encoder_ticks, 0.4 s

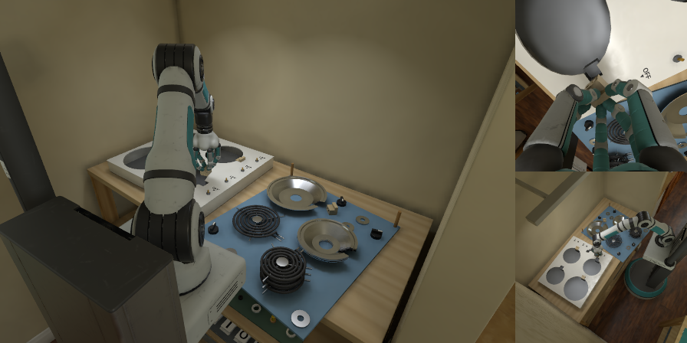R joints -34 40 85 0 55 124, 572 339 150, 0 -1 -100, 0 -100 1, 8, tips 0 -15 146, 23 -8 146, 6 7 146, -6 9 146, -24 -9 146. Torso joints 773. Base. Camera -242 -367 761, 74 43 -51, 52 -86 2
1667,2505,3014,2044,2671,3455,8,0,-15,146,23,-8,146,6,7,146,-6,9,146,-24,-9,146,773,0,0,2048

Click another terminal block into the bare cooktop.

1652,2513,3000,2047,2678,3515,0,0,0,138,3,-4,135,-3,-9,134,4,-10,133,-4,-3,136,773,0,0,2048
